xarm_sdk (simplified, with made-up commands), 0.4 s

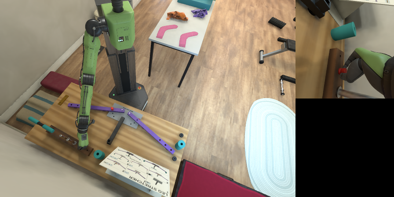R 621 -499 56, 8 -61 -79, 99 14 0, 6, tips 15 31 124, 16 61 125, 7 44 71, -10 40 64. Base. Camera 939 -154 1139, -44 21 -88, 34 94 5
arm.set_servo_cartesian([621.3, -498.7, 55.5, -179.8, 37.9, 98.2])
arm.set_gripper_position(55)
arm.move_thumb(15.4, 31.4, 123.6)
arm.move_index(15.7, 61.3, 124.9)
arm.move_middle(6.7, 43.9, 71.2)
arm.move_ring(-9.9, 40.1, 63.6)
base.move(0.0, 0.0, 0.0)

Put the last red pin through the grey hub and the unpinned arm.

arm.set_servo_cartesian([621.8, -496.9, 88.6, -179.8, 38.1, 97.0])
arm.set_gripper_position(0)
arm.move_thumb(19.4, 63.8, 109.1)
arm.move_index(21.4, 29.3, 109.0)
arm.move_middle(6.7, 43.9, 66.9)
arm.move_ring(-9.9, 40.2, 60.1)
base.move(0.4, 0.0, 0.0)
